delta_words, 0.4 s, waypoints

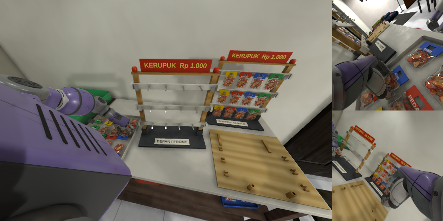R 524 232 134, -11 91 41, -25 -42 87, 30, tips 15 24 124, 21 69 125, 3 69 125, -12 70 121. L -254 526 461, 2 99 12, -98 0 18, 48, tips 15 -16 125, 24 -79 125, 6 -79 125, -10 -41 61. Base. Head 42 38. Camera 1274, 0 62 79, 100 0 0

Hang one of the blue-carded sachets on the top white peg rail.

R near 1 tipaway 0t500499500i500502500m500500500r499500501 L right 18 up 46 near 45 tipnear 6 ccw 16 tipright 7 close 15t500496500i500501501m500502500r500501501 B500500500
